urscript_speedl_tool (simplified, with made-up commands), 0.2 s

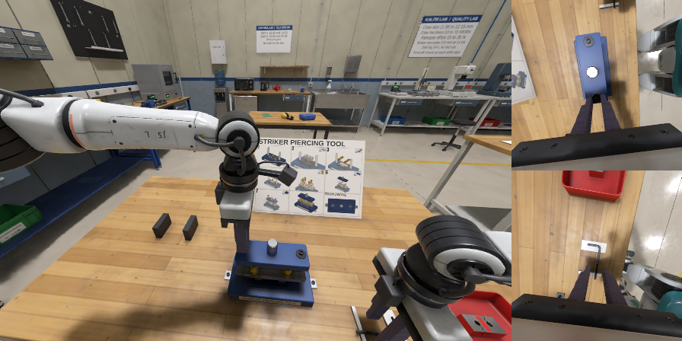R 252 452 137, 0 100 0, -9 0 -100, 30. L -29 344 257, -1 100 0, -8 0 -100, 20. Base. Camera 499, 0 51 86, 100 0 0

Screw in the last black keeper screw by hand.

right: speedl(in_tool([0.000, 0.000, 0.000, 0.00, 0.00, 0.00]), a=5)
right: rq_move(196)
left: speedl(in_tool([0.003, 0.000, 0.037, 0.00, 0.00, 0.00]), a=5)
left: rq_move(221)
set_base([0.000, 0.000, 0.00])
